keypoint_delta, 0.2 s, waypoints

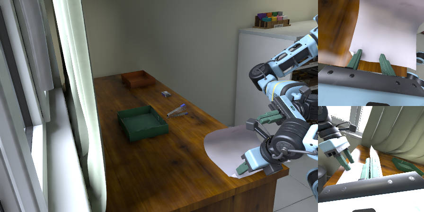R 300 377 750, -93 0 -37, -31 -53 79, 2. L 231 476 642, -23 78 58, 93 0 37, 50. Base. Camera 492, -2 38 92, 100 6 0

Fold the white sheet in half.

R514527464497504507503500492 L500502500501501499501501499 B500500500
